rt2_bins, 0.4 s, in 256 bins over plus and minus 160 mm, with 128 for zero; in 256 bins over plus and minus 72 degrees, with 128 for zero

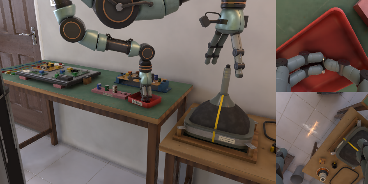R 603 -146 270, 0 0 -100, 0 100 0, 126, tips 0 -75 146, 12 74 147, -12 74 147. L 462 250 5, 0 0 -100, -6 100 0, 1, tips 0 12 129, 12 -6 131, -12 -6 130. Base. Camera 264 -701 408, 16 92 -35, 99 -16 2

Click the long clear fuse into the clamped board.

0 128 128 128 128 128 128 0 128 128 128 128 128 128 128 128 128 128 128 128 128 128 128 226 128 131 128 128 121 128 128 121 128 128 128 128
